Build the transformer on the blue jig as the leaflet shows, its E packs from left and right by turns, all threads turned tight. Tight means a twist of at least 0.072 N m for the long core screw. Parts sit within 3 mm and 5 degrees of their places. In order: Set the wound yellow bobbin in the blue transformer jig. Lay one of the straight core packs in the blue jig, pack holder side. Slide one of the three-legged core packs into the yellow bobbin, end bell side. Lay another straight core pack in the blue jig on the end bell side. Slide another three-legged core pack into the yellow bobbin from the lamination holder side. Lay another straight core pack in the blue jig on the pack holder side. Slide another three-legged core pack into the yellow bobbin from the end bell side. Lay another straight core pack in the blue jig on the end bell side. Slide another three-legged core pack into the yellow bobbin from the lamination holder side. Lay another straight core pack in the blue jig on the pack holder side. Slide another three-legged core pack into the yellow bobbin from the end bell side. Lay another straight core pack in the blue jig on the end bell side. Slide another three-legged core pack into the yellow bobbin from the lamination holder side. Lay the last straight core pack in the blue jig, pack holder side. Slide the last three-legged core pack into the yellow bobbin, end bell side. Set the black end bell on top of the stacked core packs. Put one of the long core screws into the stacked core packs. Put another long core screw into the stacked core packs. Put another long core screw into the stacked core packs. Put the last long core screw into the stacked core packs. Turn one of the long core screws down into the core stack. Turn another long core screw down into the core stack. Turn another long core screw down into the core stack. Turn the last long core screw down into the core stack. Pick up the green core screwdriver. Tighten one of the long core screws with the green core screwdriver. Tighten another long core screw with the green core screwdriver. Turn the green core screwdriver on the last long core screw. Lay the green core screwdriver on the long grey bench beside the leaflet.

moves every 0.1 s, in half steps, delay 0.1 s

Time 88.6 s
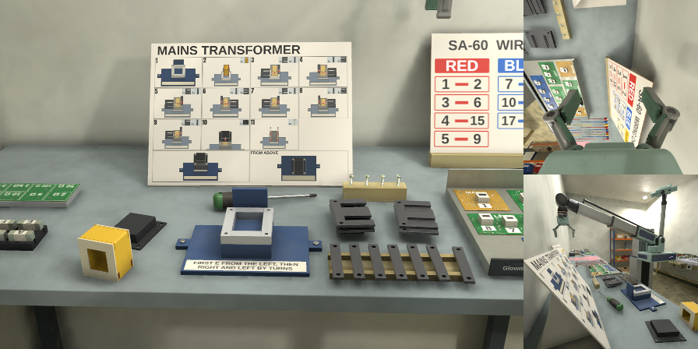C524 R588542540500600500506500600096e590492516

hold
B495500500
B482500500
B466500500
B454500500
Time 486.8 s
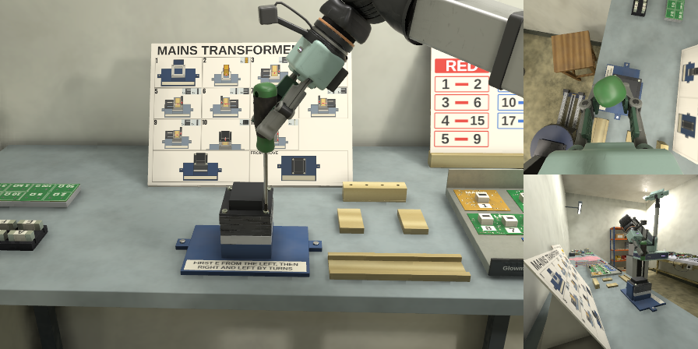C524 R501564445438578491484498599032e551524430

R500496500
R500490500
R498480501
R497464506498500501500
R490448515498494501500
R479450537500476500500
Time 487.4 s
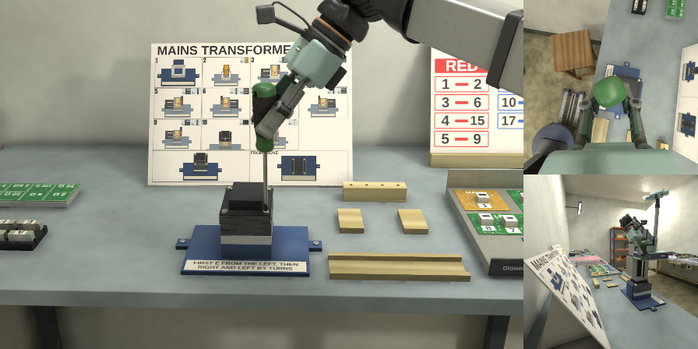C524 R500563445438578491484499599032e550522430

R457472563500458500500
R444486581500446500500
R441494587500442500500
R444510581500446500500
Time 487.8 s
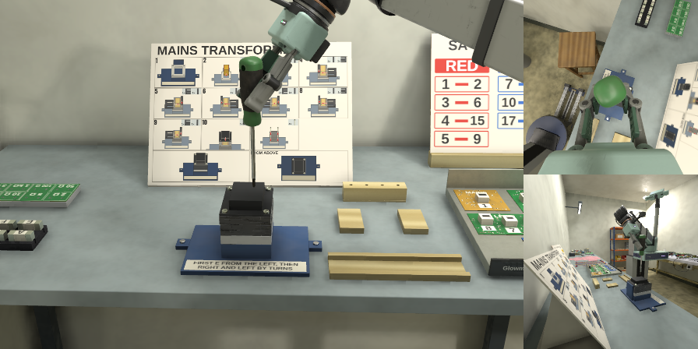C524 R495556453441578480466499594032e543516445

R453522569500454500500
R469532544500470500500
R485532522
R495524507
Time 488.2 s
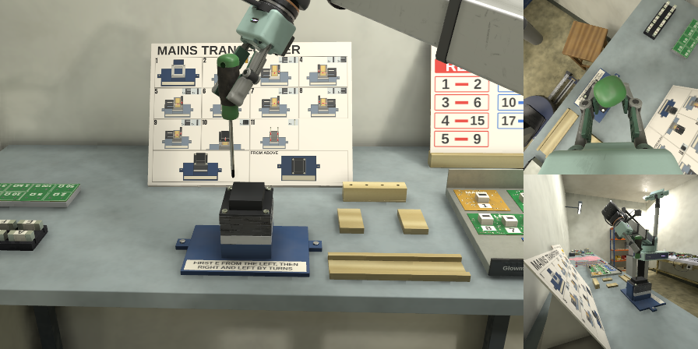C524 R487559465449578464442499581032e530518465

hold
hold
hold
hold
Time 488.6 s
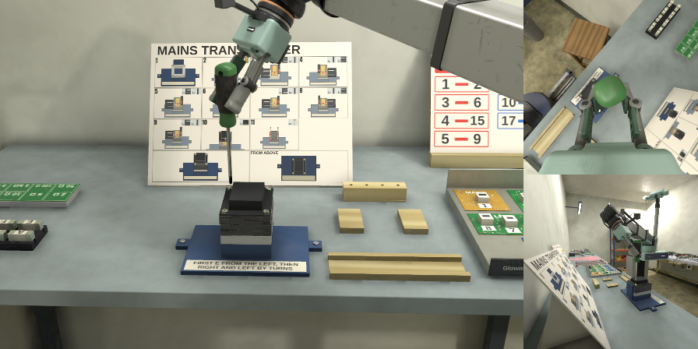C524 R486562466450578463440499580032e529521467

R499504498
R496508497502500499500
R496512497
R497512499
R500510500500504500500
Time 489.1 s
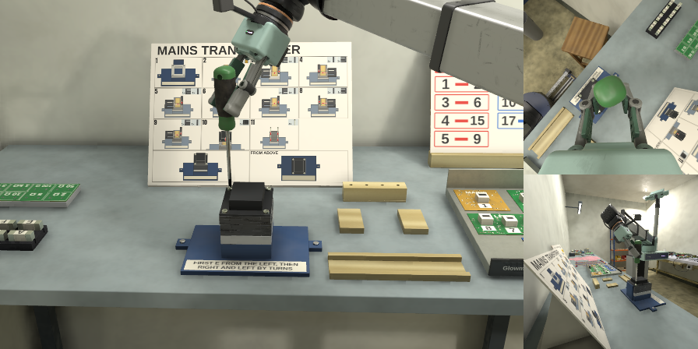C524 R486563466450579464440499580032e528522466

R500508500500508500500
R500504500500516500500
R500504500500524500500
R500504500500530500500
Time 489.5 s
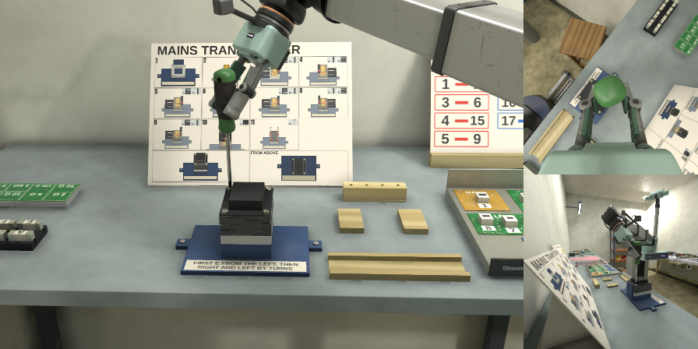C524 R486564466447578468446499584032e530523464

R500504500500536500500
R500504500500554500500
R500504500500576500500
R500504500500592500500
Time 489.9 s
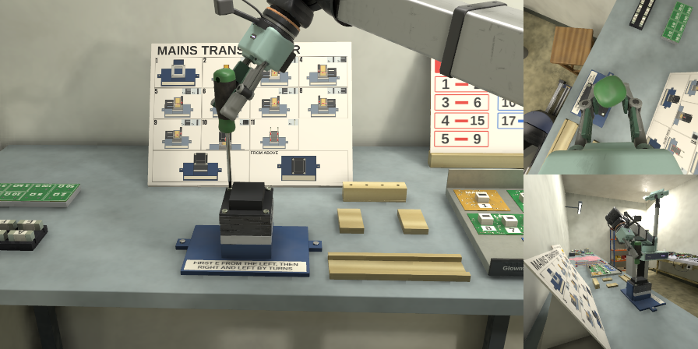C524 R486564466440578483471499596032e534523455

R502504499500600500500
R500504500500602500500
R500504500500602500500
R500504500498604501500
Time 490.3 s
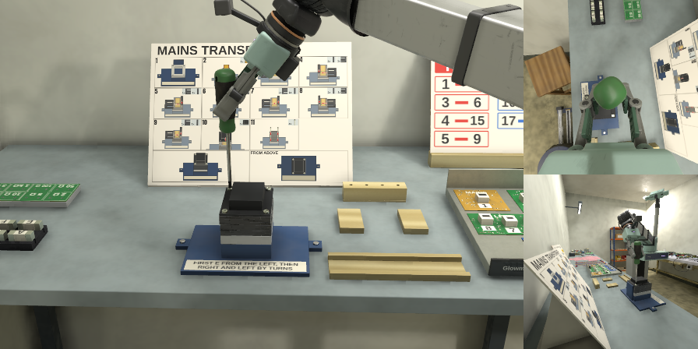C524 R486564466441579517525498597032e535523437

R500504500499604503500
R500502500501604502500
R500502500501604502490
R498502501501604502504
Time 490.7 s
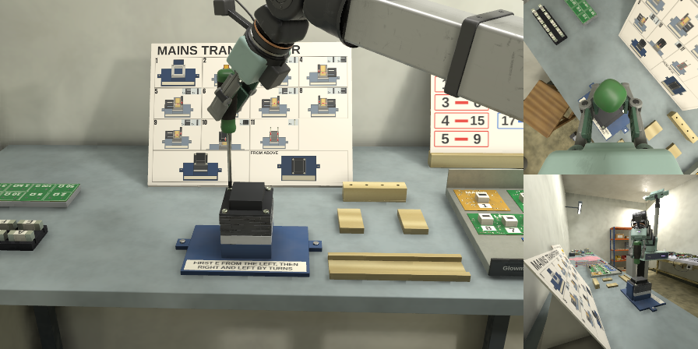C524 R486564466456579543568499573032e530523425

R498502501501598502500
R498502501501572502500
R500502500500542500506
hold
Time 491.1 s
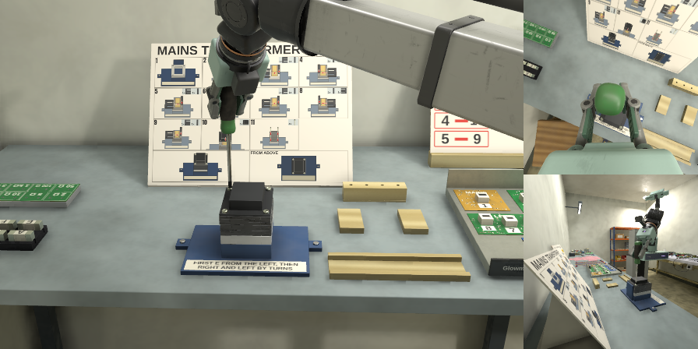C524 R486564466482578559595499531028e515524416

R501500502500506500500
hold
hold
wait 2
R500502504497512499500
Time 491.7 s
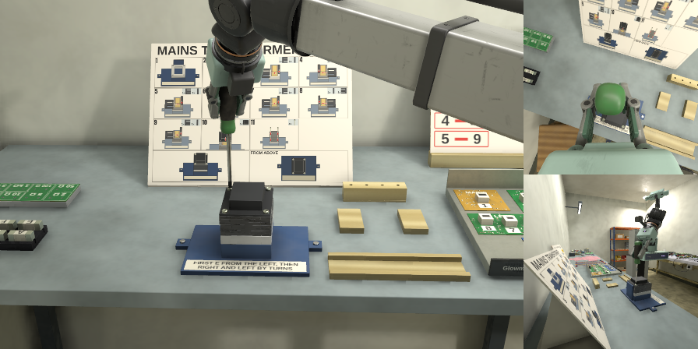C524 R486564466483578560596499529028e514524416

R501504506496522500500
R501504506496532500500
R500504504497532499500
R501504502497524499500
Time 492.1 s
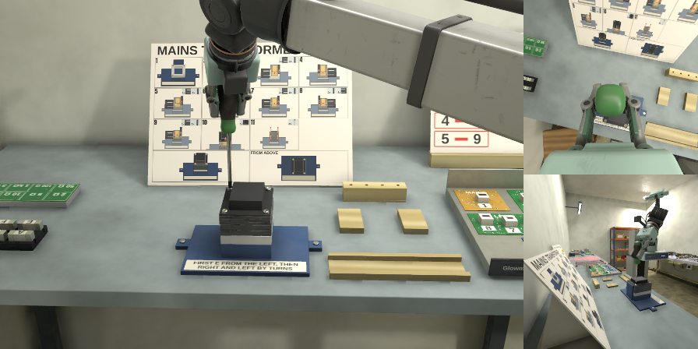C524 R486564467491580560599499515028e510523417

hold
R500502500500506500500
hold
hold
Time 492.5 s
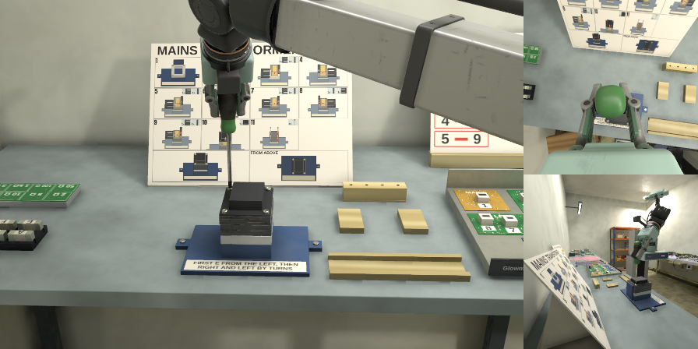C524 R486564467495580560600499510028e508523417

hold
R500502500500512500500
R500502500500522500500
R500502500500530500500
R500502500500532500500
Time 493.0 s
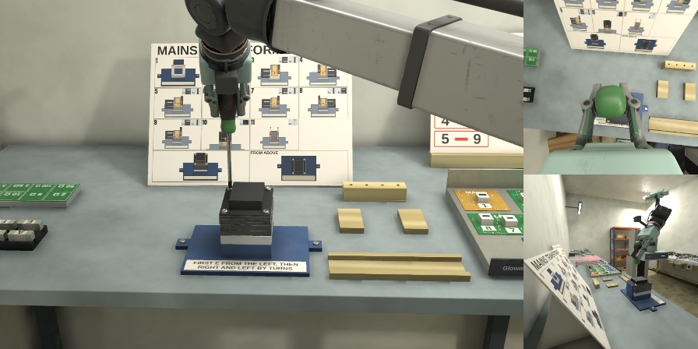C524 R486564467499580560600499503028e505523417

hold
R500502500500514500500
hold
hold
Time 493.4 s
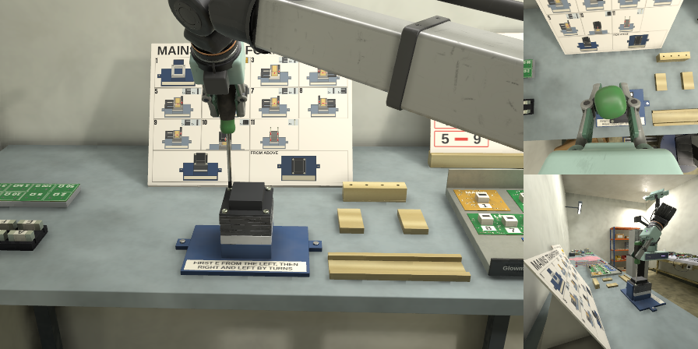C524 R486565467506580560600499492028e502523417

hold
R501502502500514500500
R501502502500522500500
R501502502500522500500
